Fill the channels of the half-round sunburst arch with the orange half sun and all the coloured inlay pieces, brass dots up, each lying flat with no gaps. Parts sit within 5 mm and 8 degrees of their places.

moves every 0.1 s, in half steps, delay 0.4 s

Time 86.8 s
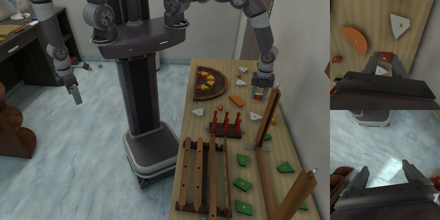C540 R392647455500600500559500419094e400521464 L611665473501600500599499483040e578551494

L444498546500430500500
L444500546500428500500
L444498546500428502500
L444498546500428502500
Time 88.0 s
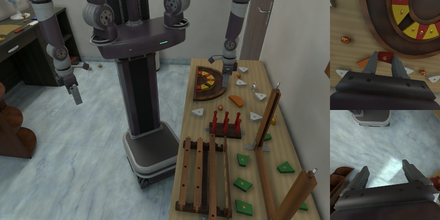C540 R392647455500600500559500419094e400521464 L574664502501600500510500599040e572538504

L456512536500440500500
L468520526500450500500
L480526516500462500500
L490524508500480500500
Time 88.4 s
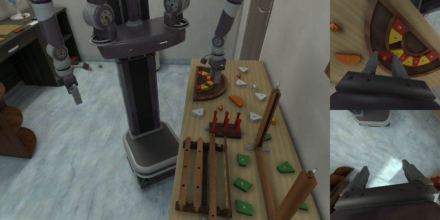C540 R392647455501600500559500419094e400521464 L564665511500600500464500593040e571539507

L496518502500494500500
Le530518488
Re500500502 L500502502e528512488
L502500502500500500500
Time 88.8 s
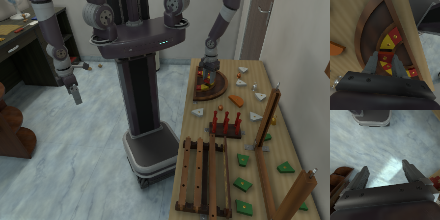C540 R392647455501600500559500419094e400521464 L558670516500600500435500576040e573546509

hold
hold
L494502504500498500500
L492508506
